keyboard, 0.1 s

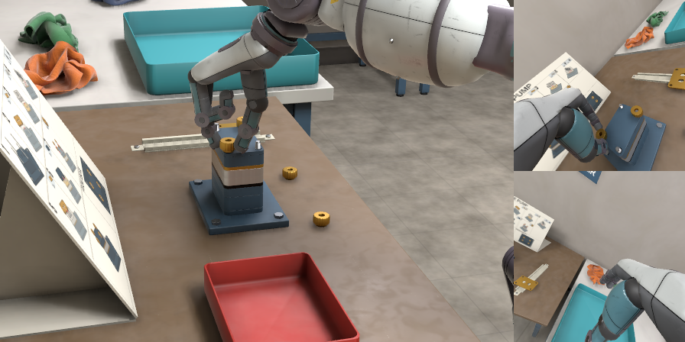R 57 140 1794, 0 100 0, -99 0 -13, 119, tips 21 -14 152, 30 130 154, 6 130 155. L -37 452 1141, 0 100 1, 96 0 -28, 8, tips 21 -38 153, 24 -77 154, 9 -56 78. Camera 585, 0 40 92, 100 -1 0

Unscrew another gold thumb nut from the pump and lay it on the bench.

L> s1 q9 x8
